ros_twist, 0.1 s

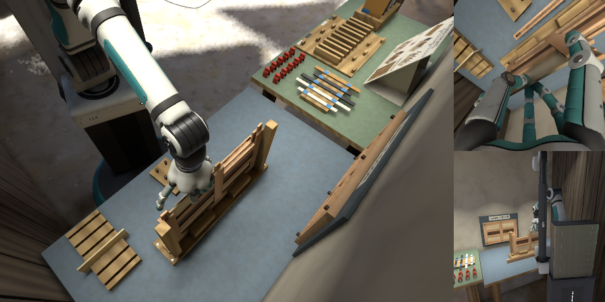R 565 142 279, 1 -2 -100, 93 37 0, 8, tips 0 -12 146, 89 -29 145, 7 10 147, -8 10 147, -89 -29 145. Base. Camera 845 70 934, -46 27 -85, 44 89 5

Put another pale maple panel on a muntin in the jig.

twist: {linear: {x: -0.005, y: -0.017, z: 0.139}, angular: {x: 0.00, y: 0.00, z: 0.00}}
gripper: {position: 0.018}
thumb: {thumb_x: 0.000, thumb_y: -0.042, thumb_z: 0.007}
index: {index_x: 0.051, index_y: -0.015, index_z: -0.030}
middle: {middle_x: 0.022, middle_y: 0.027, middle_z: 0.002}
ring: {ring_x: -0.022, ring_y: 0.032, ring_z: 0.002}
little: {little_x: -0.056, little_y: -0.015, little_z: -0.031}
cmd_vel: {linear: {x: 0.000, y: 0.000}, angular: {z: 0.00}}
